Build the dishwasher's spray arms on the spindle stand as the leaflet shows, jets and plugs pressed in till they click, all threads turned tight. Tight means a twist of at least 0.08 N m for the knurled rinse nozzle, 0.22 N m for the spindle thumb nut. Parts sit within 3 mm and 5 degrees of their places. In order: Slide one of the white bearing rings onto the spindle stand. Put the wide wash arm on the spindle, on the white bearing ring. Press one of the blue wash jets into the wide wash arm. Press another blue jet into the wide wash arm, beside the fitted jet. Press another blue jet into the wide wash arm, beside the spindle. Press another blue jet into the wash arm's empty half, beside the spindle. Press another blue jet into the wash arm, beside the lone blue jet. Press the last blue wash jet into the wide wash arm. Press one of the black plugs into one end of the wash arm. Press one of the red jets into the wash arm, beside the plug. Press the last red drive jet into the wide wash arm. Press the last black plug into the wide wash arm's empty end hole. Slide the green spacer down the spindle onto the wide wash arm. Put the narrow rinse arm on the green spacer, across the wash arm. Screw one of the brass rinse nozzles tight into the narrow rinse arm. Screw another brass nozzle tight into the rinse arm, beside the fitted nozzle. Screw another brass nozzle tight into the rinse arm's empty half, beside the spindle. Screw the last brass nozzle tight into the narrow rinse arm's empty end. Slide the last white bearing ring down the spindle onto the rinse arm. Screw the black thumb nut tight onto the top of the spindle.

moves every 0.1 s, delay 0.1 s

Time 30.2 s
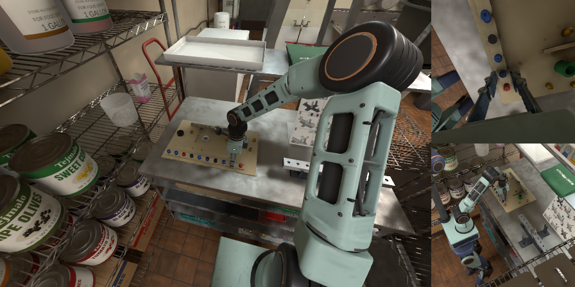C548 R521655364500600500523500597031e555522313

hold
hold
hold
hold
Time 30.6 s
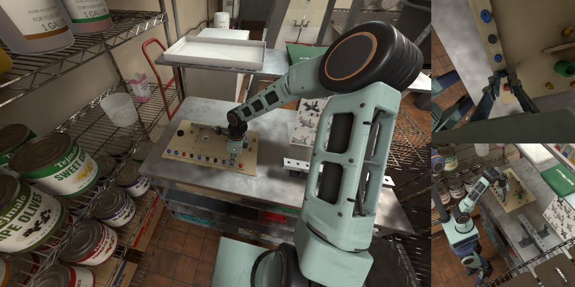C548 R521655364500600500523500597017e555522313

hold
R500485500
R504471499
R519472497
R536482494
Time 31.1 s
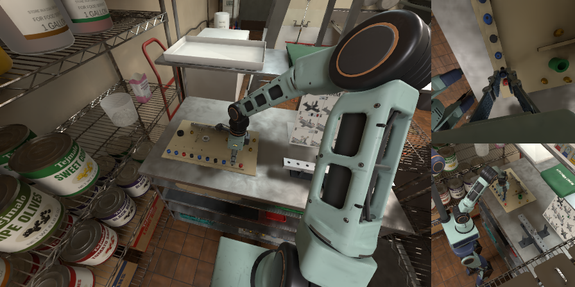C548 R523647364500600501523499597017e556519309

R548487493
R552487491
R553486490
R553487490e521494476
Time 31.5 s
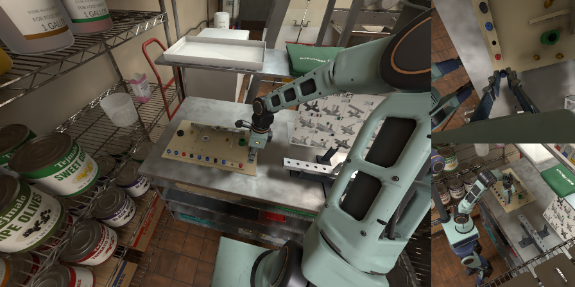C548 R543641360499600501523499597017e564513299

R554487491
R553487492
R553487491
R552487491
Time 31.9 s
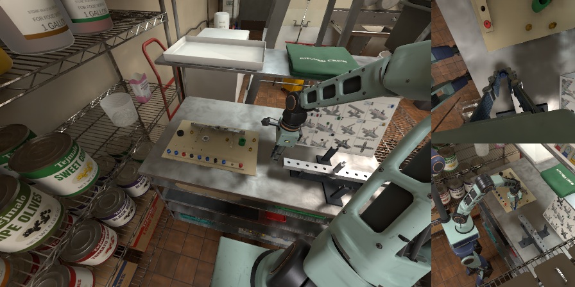C548 R567635356499600501523500597017e573511288

R553486491
R553487491
R553487491
R553487491
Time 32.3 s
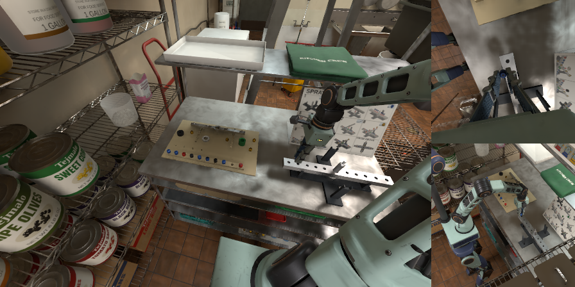C548 R590629352499600500523500597017e579510280

R552487491
R553487491
R553487491e518508491
R553488491e519510493
